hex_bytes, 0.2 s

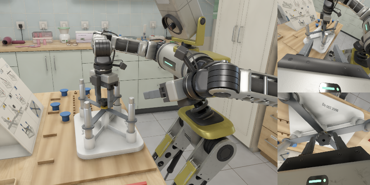R -128 361 847, 0 100 1, 74 1 -68, 60. L 59 232 621, -58 40 71, 78 0 63, 68. Base. Camera 507, 1 35 94, 100 -2 0

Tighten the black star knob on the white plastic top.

8058018007FF7FE7F9D1E800800800800800800622800800800
